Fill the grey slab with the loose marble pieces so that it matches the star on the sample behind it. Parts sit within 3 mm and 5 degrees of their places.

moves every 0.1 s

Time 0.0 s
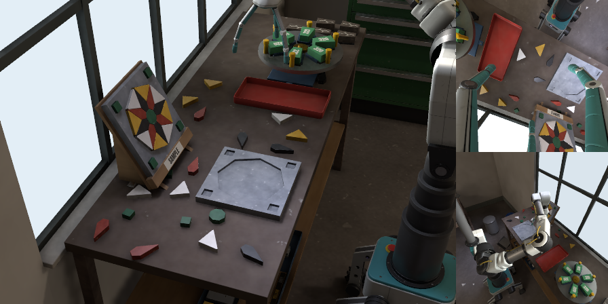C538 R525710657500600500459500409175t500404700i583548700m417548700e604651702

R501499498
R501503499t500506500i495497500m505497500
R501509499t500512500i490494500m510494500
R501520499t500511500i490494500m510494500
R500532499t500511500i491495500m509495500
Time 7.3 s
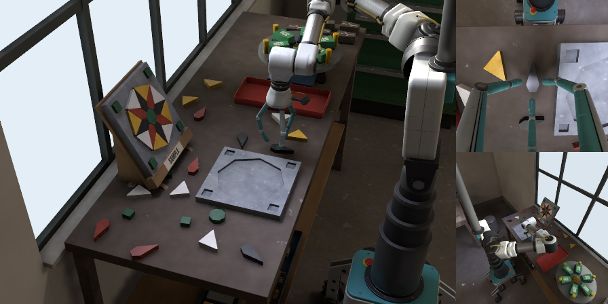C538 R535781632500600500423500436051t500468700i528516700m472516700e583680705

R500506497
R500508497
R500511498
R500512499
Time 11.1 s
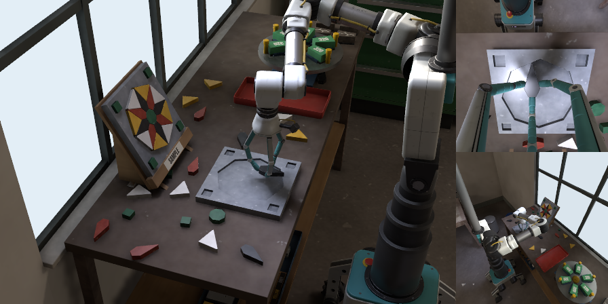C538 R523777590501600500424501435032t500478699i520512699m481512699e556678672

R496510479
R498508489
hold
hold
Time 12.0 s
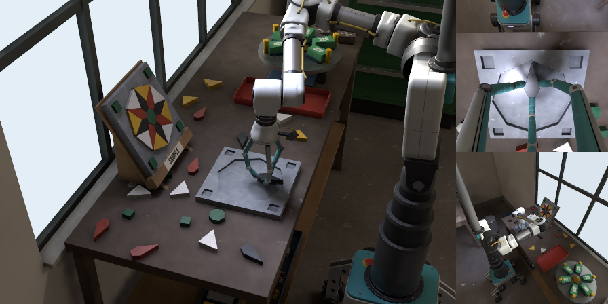C538 R522780586500600500424500435032t500478699i520511699m481512699e554681668

R501501499
R501502499e500500500
R500503499e500499500
R500505499
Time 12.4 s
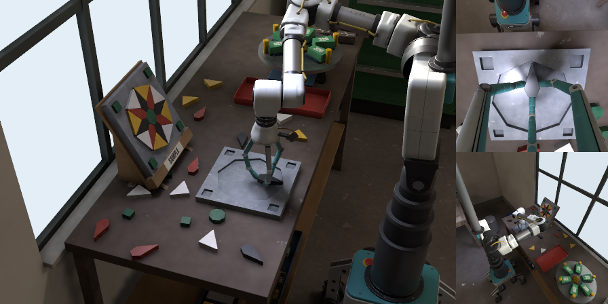C538 R522781586500600500423500436032t500478699i520511699m481512699e554681668

R500506499
R501506499
R501505499
hold
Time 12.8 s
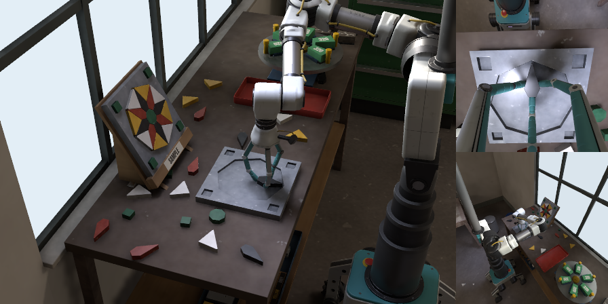C538 R522783586500600500423500436032t500478699i520511699m481512699e554682667

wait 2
Rt500505499i493496498m506496498
Rt500502500i498499500m502499500
Rt500499500i501500500m499500500
Rt500499500i501501500m499501500
Rt500498500i502501500m499501500
Rt500498500i502501500m498501500
Rt500498500i502501500m498501500
Rt500498500i502501500m498501500
Rt500498500m498501500
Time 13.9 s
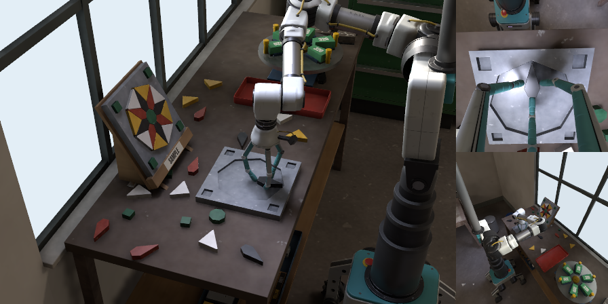C538 R522783586501600500423500436042t500473699i524514699m477514699e554682667

hold
Rm499500500
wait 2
R500491499t500496500i503502500m497502500
R500482501500498500500
R497474511500494501500
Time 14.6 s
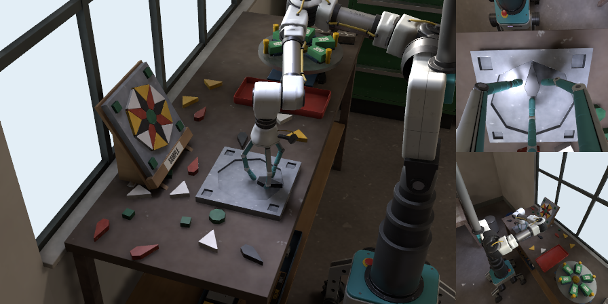C538 R522781586501600500423500436049t500469699i526516700m474516700e554681668

R495472523500490500500
R491476541500484500500
R487483556500479500500e524492540
R485490567500475500500
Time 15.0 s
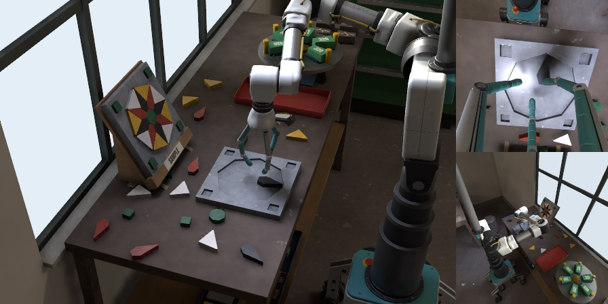C538 R519774597500600500433500426050t500468699i527516700m473516700e559678676

R484495572501472500500
R484497574501471500500
R484499574501470500500
R484500574501470500500e531506537
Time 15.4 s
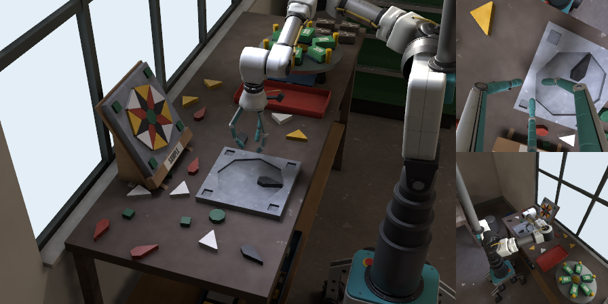C538 R514773620500600500459500409050t500468699i527516700m473516700e568678691

R484502573500471500500e529506532
R486507566501474500500
R488512556501478500500
R492518538501483500500
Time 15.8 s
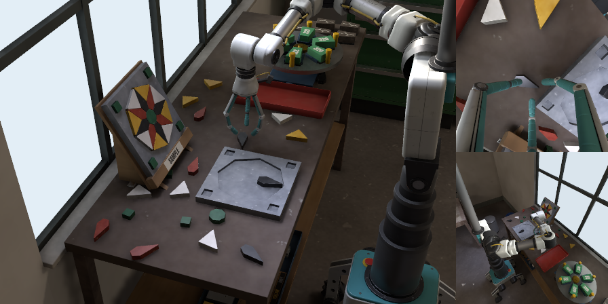C538 R509775642500600500487500401050t500468699i527516700m473516700e577681700

R495520522501488500500
R498515509
hold
R501503500500499501500
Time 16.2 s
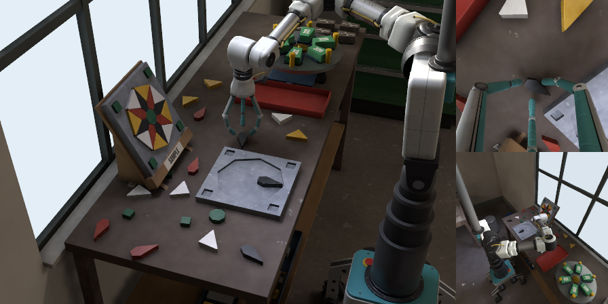C538 R507780647501600500497500400050t500468699i527516700m473516700e578684701

R501500499
hold
hold
R500500498
R500502499
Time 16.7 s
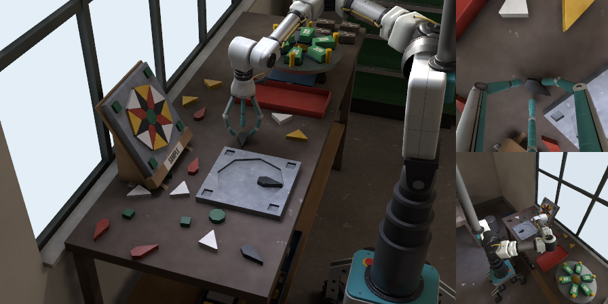C538 R507780647500600500497500400050t500468699i527516700m473516700e578684702

R500506499
R500509499
R501511499
R501511498
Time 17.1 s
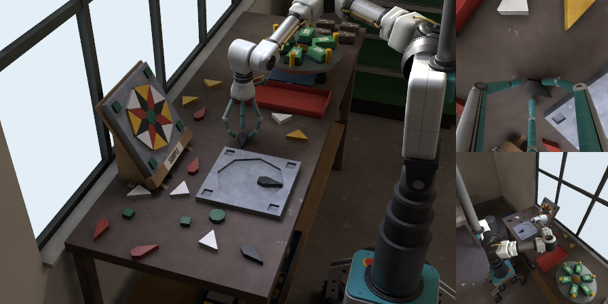C538 R507783648500600500497500400050t500468699i527516700m473516700e578686702

R501510498
R500508499
R500504499
hold
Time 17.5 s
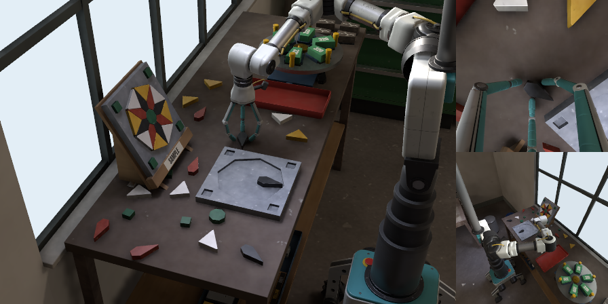C538 R507786647500600500497500400050t500468699i527516700m473516700e577688702

hold
Rt500503500i498498500m502498500
Rt500505500i496497500m504497500
R501499499t500505500i496497500m504497500
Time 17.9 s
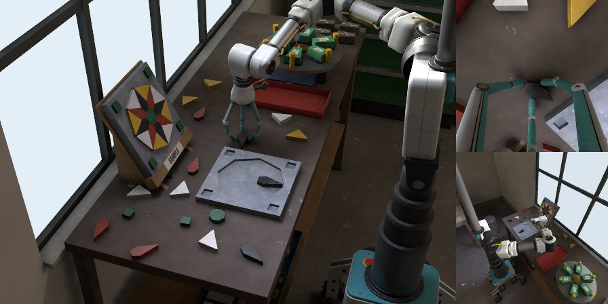C538 R507786647500600500497500400043t500472699i524514699m476514700e577688702

Rt500505500i496498500m504498500
Rt500505500i496498500m504498500
Rt500505500i496498500m504498500
Rt500505500i496498500m504498500
Rt500502499i496498499m504498499
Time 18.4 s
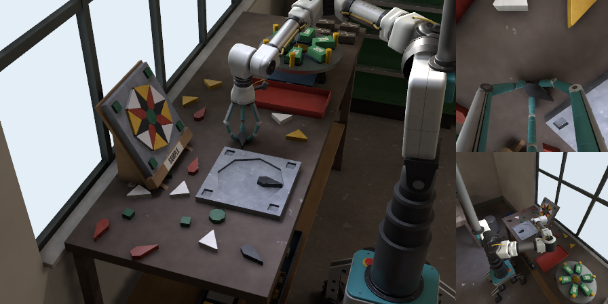C538 R507786647500600500497500400033t500478699i520511700m480511699e577688702

Rt500506498i491494497m509494497
hold
Ri491495497m509495497
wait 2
R501492499
R500485497500503500500
R500476492500511500500e498487497
R499472484500520500500e495482493
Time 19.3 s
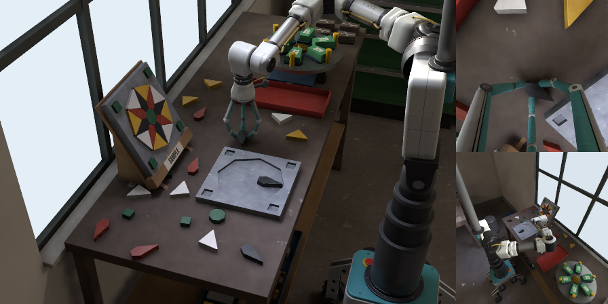C538 R507783647500600500494500400032t500478699i520511699m480511699e577686702

R498474472500529500500
R496479463500536500500
R496486456500541500500
R495491454500543500500
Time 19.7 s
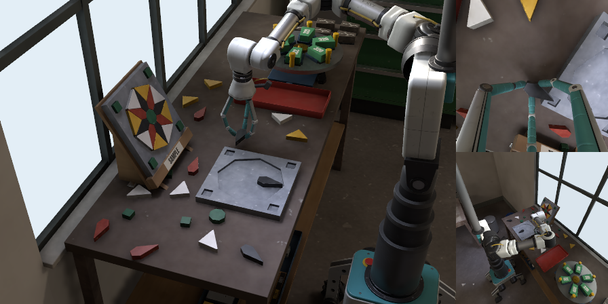C538 R506776637500600500460500408032t500478699i520511699m480511699e573682697

R496495454500543500500e477497474
R496497455500543500500e478495473
R497498455500543500500
R497499456500544500500
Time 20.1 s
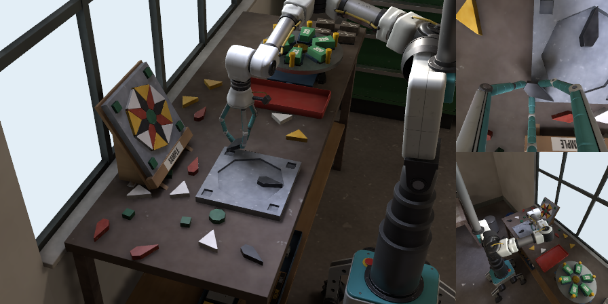C538 R505775623500600500423500436032t500478699i520511699m480511699e566680688

R496499456500544500500
R496499455500544500500e481499471
R496499454499543500500e481496468
R496500453500543501500e481497466
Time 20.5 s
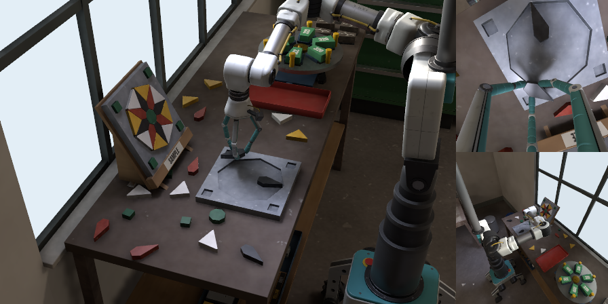C538 R504776610500600500402500479032t500478699i520511699m480511699e559679678

R496502453500541501500e482500466
R497505456500538501500e483503467
R497508465499531500500
R499511477499523500500
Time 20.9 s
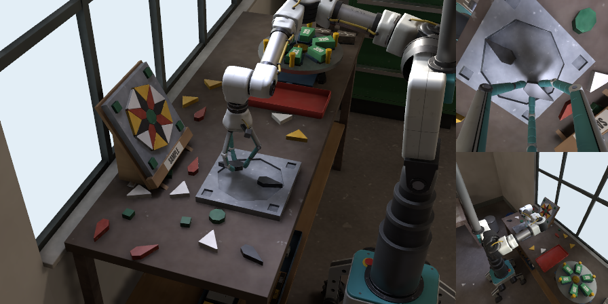C538 R502777597500600500401500516032t500478699i520511699m480511699e554679667

R500509488500514500500
hold
R500501497500503501500
hold
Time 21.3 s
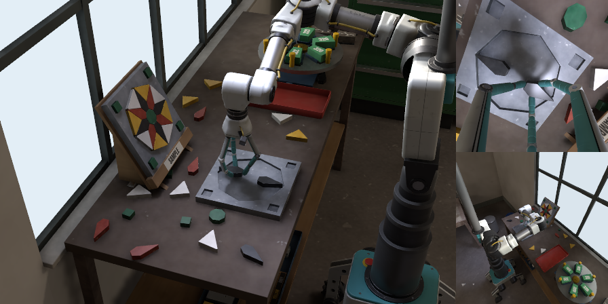C538 R502780593500600500405500532032t500478699i520511699m480511699e553680665

hold
R501499499
hold
R501499498
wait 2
R501500498
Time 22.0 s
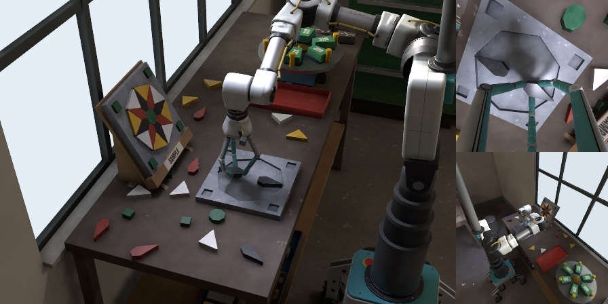C538 R502780593500600500405500533032t500478699i520511699m480511699e553680665

R501502498
R501504498
R500505499
R500506499
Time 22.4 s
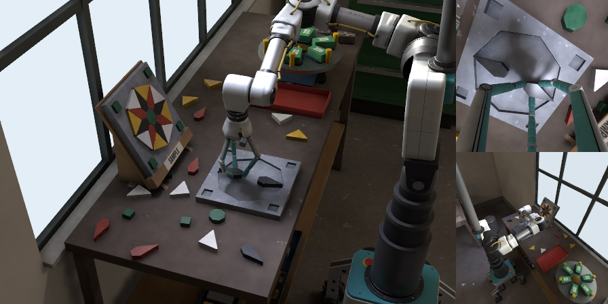C538 R502781593500600500405500533032t500478699i520511699m480511699e553681665

R501505499
R501505499
hold
hold
